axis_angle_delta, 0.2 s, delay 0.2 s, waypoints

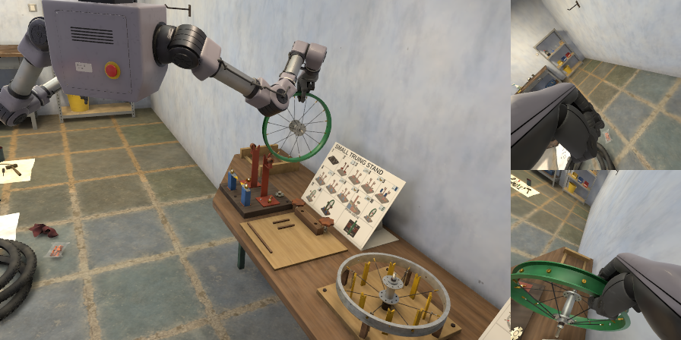R 574 -530 447, -6 -3 -100, 94 33 -7, 0, tips 14 38 123, 21 56 124, 5 50 121, -12 43 56, -28 40 50. L 439 420 362, 0 0 -100, -93 -37 0, 0, tips 21 -44 81, 20 -47 125, 5 -44 74, -11 -40 66, -27 -38 60. Base. Camera -1077 -650 871, 89 16 -42, 21 -98 6

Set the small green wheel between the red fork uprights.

right position: -1.0 0.0 -3.0; rotation: 0.01 0.04 1.00 9.7; thumb: 0.2 0.8 -0.3; index: 0.0 -0.5 -0.1; middle: 0.0 -0.1 -0.1; ring: 0.0 0.0 0.0; little: 0.0 -0.1 0.1
left position: 0.0 0.0 0.0; rotation: -0.12 0.34 -0.93 0.6; thumb: 0.0 0.0 0.0; index: 0.0 -0.1 0.0; middle: 0.0 0.0 0.0; ring: 0.0 0.0 0.0; little: 0.0 0.1 0.0
base: 0.0 0.0 0.0
